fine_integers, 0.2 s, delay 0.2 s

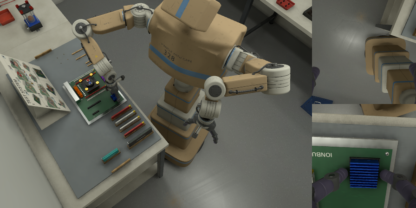R 306 -305 51, 1 1 -100, 34 94 1, 46, tips 0 -32 145, 0 31 146. L 369 254 360, 0 0 -100, 0 -100 0, 126, tips 0 75 146, 0 -74 147. Base. Camera 811 318 1388, -39 -26 -88, -54 84 0
30619,-30509,5141,5397,30854,126,4606,0,-3177,14541,0,3089,14621,36912,25449,36018,-31407,15,27,12610,0,7456,14602,0,-7404,14656,0,0,0

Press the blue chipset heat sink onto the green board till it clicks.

30646,-30630,6599,5399,30851,131,4408,0,-3073,14558,0,3015,14634,36926,25450,36015,-31414,16,30,12610,0,7456,14602,0,-7404,14656,0,-2,0
